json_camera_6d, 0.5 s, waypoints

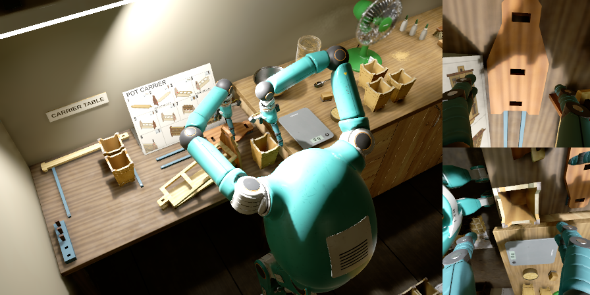R 208 -68 1714, 20 60 78, -41 -67 62, 126, tips 0 -75 145, 12 74 146, -12 74 147. L 19 -93 1910, 3 67 74, 47 64 -60, 126, tips 0 74 145, 12 -74 147, -12 -74 146. Base. Camera 1443, -2 -66 -75
{"right": {"position": [0.208, -0.068, 1.714], "rotation": [-0.890, 0.443, -0.110, -0.410, -0.667, 0.622], "gripper": 0.126, "thumb": [0.000, -0.075, 0.145], "index": [0.012, 0.074, 0.146], "middle": [-0.012, 0.074, 0.147]}, "left": {"position": [0.019, -0.093, 1.910], "rotation": [0.882, -0.364, 0.299, 0.470, 0.643, -0.605], "gripper": 0.126, "thumb": [0.000, 0.074, 0.145], "index": [0.012, -0.074, 0.147], "middle": [-0.012, -0.074, 0.146]}, "base": [0.000, 0.000, 0.000]}

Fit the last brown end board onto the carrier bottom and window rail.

{"right": {"position": [0.208, -0.067, 1.714], "rotation": [-0.890, 0.443, -0.110, -0.410, -0.667, 0.622], "gripper": 0.126, "thumb": [0.000, -0.075, 0.145], "index": [0.012, 0.074, 0.146], "middle": [-0.012, 0.074, 0.147]}, "left": {"position": [0.021, -0.062, 1.940], "rotation": [0.886, -0.354, 0.299, 0.463, 0.662, -0.589], "gripper": 0.126, "thumb": [0.000, 0.075, 0.145], "index": [0.012, -0.074, 0.146], "middle": [-0.012, -0.074, 0.146]}, "base": [0.000, 0.000, 0.000]}
